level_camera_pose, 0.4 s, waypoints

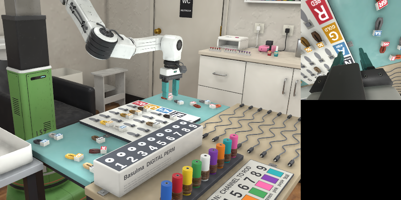R 97 415 1358, 0 100 0, 76 0 65, 50. Base. Camera 494, 1 31 95, 100 -2 0
R524604589500600500576500565050 B500500500

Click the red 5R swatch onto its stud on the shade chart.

R551611607501600500584499555050
